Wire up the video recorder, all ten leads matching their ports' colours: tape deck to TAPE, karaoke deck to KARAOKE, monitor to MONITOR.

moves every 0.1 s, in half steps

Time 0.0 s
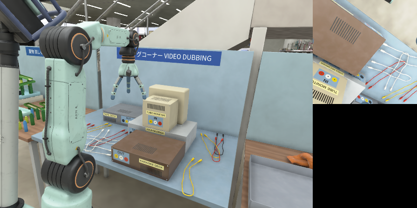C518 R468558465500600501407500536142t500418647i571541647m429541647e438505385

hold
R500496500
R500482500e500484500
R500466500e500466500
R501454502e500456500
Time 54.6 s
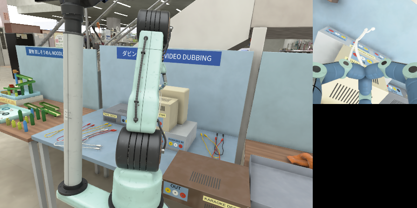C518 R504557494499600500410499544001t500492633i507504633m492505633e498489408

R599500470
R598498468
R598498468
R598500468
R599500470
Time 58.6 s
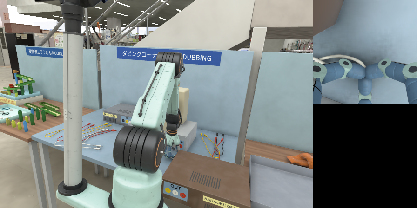C518 R525656488500600500410500545000t500492633i507504633m492505633e514521443

Rt500494499i504502498m496502498
Rt500488500i510506499m491505499
Rt500488500i511506500m489506500
Rm492504501
Ri504502501
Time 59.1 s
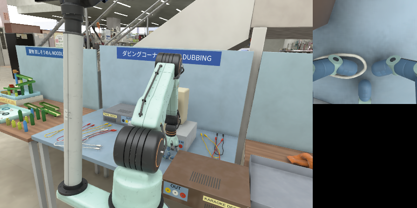C518 R524657488500600500410500545023t500480632i517510632m483510632e514521443

hold
R503502500
R510500497t500501500
R516496495
R518488494
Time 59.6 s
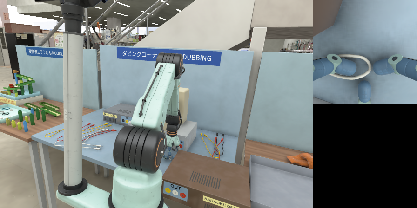C518 R526656488500600500410500544025t500479632i518510633m482510632e515521443

R515478497
R510458497
R506446498
R502462499
hold
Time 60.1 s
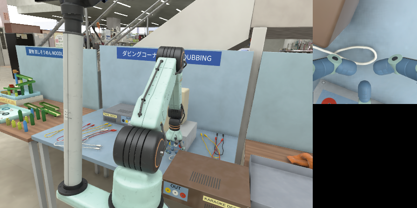C518 R528647487500600500410500544025t500480632i518510633m482510632e515515438

hold
hold
R507478500
R517450500500498500500
R527422500500494500500
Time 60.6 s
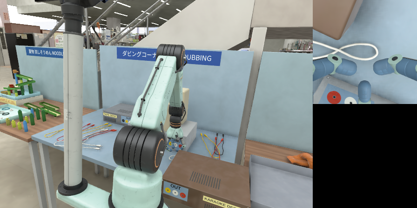C518 R530642487500600500410500544025t500480632i518510633m482510632e515512435

R538408497500492500500
R560414498500492500500
R582432497500492500500
R598454495498490501500
R605474495497490500500
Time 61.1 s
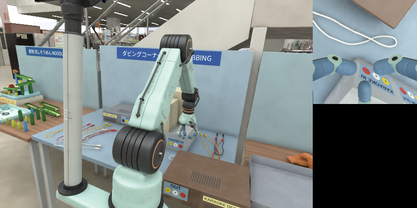C518 R548622486499600500407499537025t500480632i518510633m482510632e519505426

R612488495499490498500
R611496496500490500500
R612506495500490500500
R605522495500490497500
R590550494500490497500
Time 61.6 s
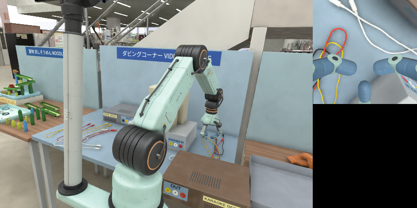C518 R578622485499600500404500527025t500480632i518510633m482510632e534514427

R574576496502492499500
R552596497500492500500
R533602498499492498500
R517588500
R507564500502498499500
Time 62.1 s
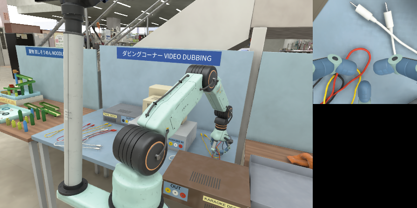C518 R591645484499600499402500521025t500480632i518510633m482510632e545532433

R502532499
R499510498
hold
hold
R501508494500510500500
